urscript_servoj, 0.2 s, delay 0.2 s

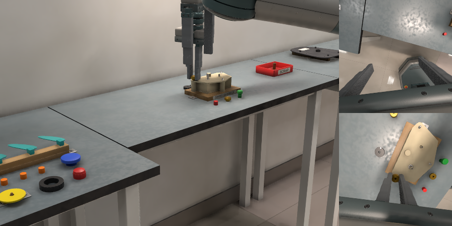R joints 95 17 -100 71 -83 84 151, 718 -80 72, 0 0 -100, -99 13 0, 20. L joints 106 48 -88 108 105 -100 62, 559 259 229, 0 0 -100, 0 -100 0, 128. Torso joints 562. Camera 91 1384 491, 42 -85 -33, -90 -44 -1
servoj([1.6571, 0.2906, -1.7419, 1.2434, -1.4502, 1.4581, 2.6430]) # right
rq_move(216) # right
servoj([1.8501, 0.8321, -1.5306, 1.8856, 1.8255, -1.7442, 1.0797]) # left
rq_move(0) # left
set_torso([0.562])

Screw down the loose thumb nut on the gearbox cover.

servoj([1.6458, 0.2926, -1.7178, 1.2433, -1.4673, 1.4737, 2.0254]) # right
rq_move(186) # right
